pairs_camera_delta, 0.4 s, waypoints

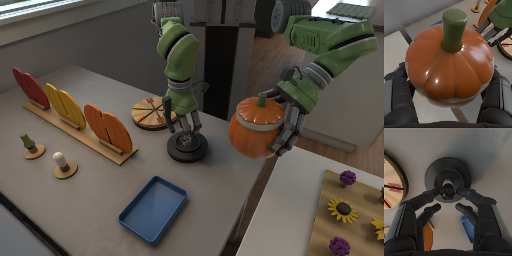R -29 9 662, 0 75 66, 61 52 -59, 31, tips 19 -23 147, 18 24 147, -18 23 146, -18 -23 147. L 164 3 535, -65 70 30, -34 -62 71, 122, tips 19 70 147, 18 -69 147, -18 -67 147, -18 68 147. Base. Camera 528, 0 -75 -66

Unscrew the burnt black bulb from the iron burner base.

R: position x=+0 y=+0 z=+0 rotation rx=+0.0 ry=-0.4 rz=-0.2 grip=-15 thumb thumb_x=+0 thumb_y=+8 thumb_z=+0 index index_x=+0 index_y=-9 index_z=+0 middle middle_x=+0 middle_y=-8 middle_z=+0 ring ring_x=+0 ring_y=+8 ring_z=+0 | L: position x=+0 y=-1 z=-1 rotation rx=-0.1 ry=-0.1 rz=+0.1 grip=-15 thumb thumb_x=-2 thumb_y=-19 thumb_z=+4 index index_x=+2 index_y=+47 index_z=+2 middle middle_x=+2 middle_y=+38 middle_z=+2 ring ring_x=+2 ring_y=-45 ring_z=+2 | base forward=+0 left=+0 turn_left=+0.0
